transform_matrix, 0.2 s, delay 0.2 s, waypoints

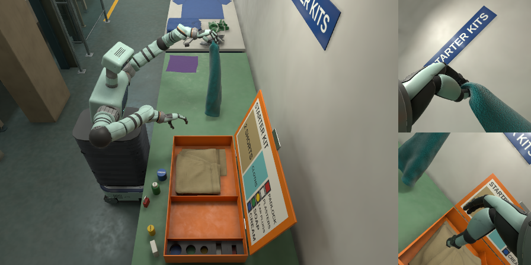R 480 -220 232, 41 7 -91, 90 16 42, 70, tips 13 -2 104, 18 80 105, 3 80 105. L 686 133 531, 75 -13 -65, -64 10 -76, 0, tips 12 -30 105, 18 -42 106, 3 -41 106. Base. Camera 585 -1186 1238, 0 67 -74, 100 0 0
right matrix: -0.179 0.895 0.409 0.480 0.984 0.163 0.073 -0.220 -0.002 0.415 -0.910 0.232; gripper: 0.070; thumb: 0.013 -0.002 0.104; index: 0.018 0.080 0.105; middle: 0.003 0.080 0.105
left matrix: -0.161 -0.638 0.753 0.686 -0.987 0.096 -0.129 0.133 0.010 -0.764 -0.645 0.531; gripper: 0.000; thumb: 0.012 -0.030 0.105; index: 0.018 -0.042 0.106; middle: 0.003 -0.041 0.106
base: 0.000 0.000 0.000

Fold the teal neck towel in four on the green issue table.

right matrix: -0.184 0.893 0.410 0.480 0.983 0.170 0.071 -0.221 -0.006 0.416 -0.909 0.232; middle: 0.004 0.080 0.105
left matrix: -0.075 -0.642 0.763 0.682 -0.992 -0.033 -0.125 0.127 0.105 -0.766 -0.634 0.535; thumb: 0.020 -0.073 0.077; index: 0.014 -0.013 0.087; middle: 0.005 -0.025 0.095
